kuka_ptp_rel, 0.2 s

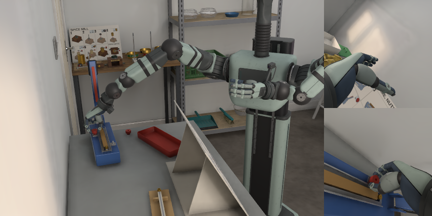R joints 122 12 -35 74 -1 -20 38, 569 -543 81, -1 -1 -100, 50 -87 0, 19, tips 14 23 104, 20 55 105, 5 55 105, -9 34 54. L joints 143 34 20 137 -60 50 0, 485 50 356, 37 -91 17, -92 -39 -10, 81, tips 13 10 103, 18 -89 104, 3 -89 105, -11 -90 102. Torso joints 666. Base. Camera 1606 509 755, -77 -52 -37, -54 84 -4

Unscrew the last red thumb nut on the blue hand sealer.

R: PTP_REL {A1 1.95, A2 4.11, A3 -2.98, A4 1.14, A5 -12.77, A6 6.75, A7 -16.10}
R: GRIP(3.5)
R: SET_thumb({thumb_x 0.5, thumb_y 4.9, thumb_z -2.0})
R: SET_index({index_x -0.5, index_y -2.9, index_z -0.8})
R: SET_middle({middle_x 0.0, middle_y -1.6, middle_z -0.8})
L: PTP_REL {A1 0.16, A2 -0.01, A3 -0.10, A4 -0.08, A5 0.20, A6 -0.07, A7 0.34}
